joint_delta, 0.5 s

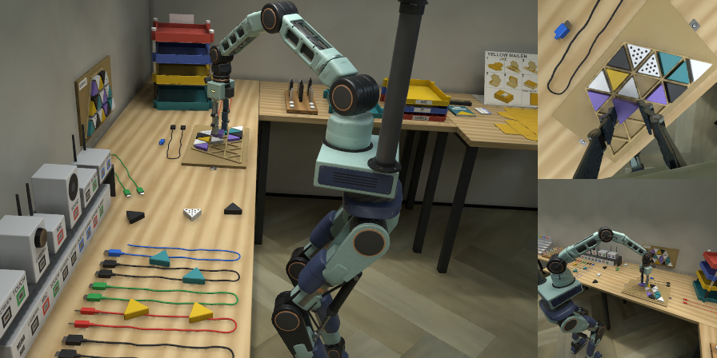R joints 34 58 -4 68 4 55 -19, 534 -370 92, 0 0 -100, -33 -95 0, 47. Torso joints 361. Base. Camera -25 1461 788, 17 -89 -43, -97 -22 7

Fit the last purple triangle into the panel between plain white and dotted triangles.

R549614504313495567447495 B500500500
